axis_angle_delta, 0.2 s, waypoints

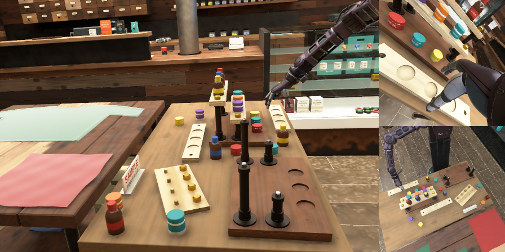R 403 -511 65, 0 0 -100, 99 17 0, 79, tips 12 -7 104, 20 85 105, 5 85 105, -8 34 56, -18 33 51. Base. Camera 297 849 477, 34 -87 -34, -94 -34 -7

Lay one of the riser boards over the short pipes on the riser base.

position: 0.1 0.0 -0.3; rotation: 0.02 -0.03 1.00 0.5; thumb: 0.0 0.0 0.0; index: 0.0 0.0 0.0; middle: 0.0 0.0 0.0; ring: 0.0 0.0 -0.1; little: 0.1 0.0 0.0
base: 0.0 0.0 0.0
